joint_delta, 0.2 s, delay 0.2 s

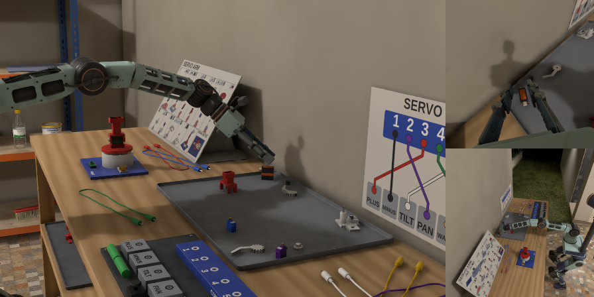R joints -6 73 7 35 -56 43 -111, 902 -23 81, 64 -41 -65, -53 -85 1, 36. Torso joints 287. Base. Camera 91 -1502 540, 39 88 -25, 91 -40 1

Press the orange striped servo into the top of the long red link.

R497521489499494485520501 B500500500
